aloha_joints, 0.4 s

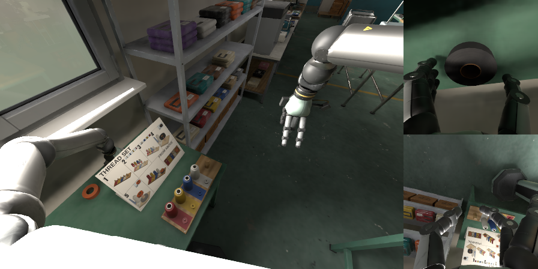R joints 120 32 -123 86 -74 24 -40, 606 -247 1222, 3 0 -100, -100 0 -3, 34, tips 0 -27 145, 23 103 129, 0 25 147, -23 102 130. L joints 61 53 -106 50 -40 -4 57, 537 612 841, 16 22 -96, -80 60 0, 126, tips 0 73 145, 23 -71 147, 0 -71 147, -23 -71 147. Torso joints 923. Base. Camera 134 14 1648, 65 11 -75, 16 -99 0
[1.073, 0.930, -1.847, 0.874, -0.700, -0.063, 0.994, 1.00, 0.000, 0.073, 0.145, 0.023, -0.071, 0.147, 0.000, -0.071, 0.147, -0.023, -0.071, 0.147, 2.089, 0.555, -2.152, 1.497, -1.295, 0.427, -0.690, 0.27, 0.000, -0.027, 0.145, 0.023, 0.103, 0.129, 0.000, 0.025, 0.147, -0.023, 0.102, 0.130, 0.923, 0.000, 0.000, 0.000]

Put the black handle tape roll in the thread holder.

[1.066, 0.921, -1.846, 0.859, -0.696, -0.055, 0.992, 1.00, 0.000, 0.072, 0.145, 0.023, -0.071, 0.147, 0.000, -0.071, 0.147, -0.023, -0.071, 0.147, 2.089, 0.554, -2.152, 1.495, -1.295, 0.428, -0.692, 0.27, 0.000, -0.027, 0.145, 0.023, 0.103, 0.128, 0.000, 0.025, 0.147, -0.023, 0.103, 0.129, 0.923, 0.000, 0.000, 0.000]
